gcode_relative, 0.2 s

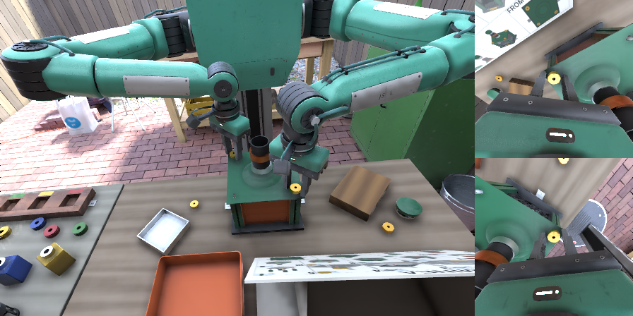R 403 -68 971, 0 0 -100, -73 -69 0, 33. L 548 79 971, -1 0 -100, -64 -77 0, 33. Base. Camera 912 -6 1392, -75 -8 -65, 0 99 -12

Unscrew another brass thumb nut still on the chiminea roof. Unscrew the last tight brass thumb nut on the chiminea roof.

T1 G91 G1 X0.0 Y0.2 Z0.0 A0.4 B0.2 C-23.4 S32.7
T2 G91 G1 X-0.1 Y0.3 Z-0.1 A-0.1 B0.1 C-23.4 S33.2
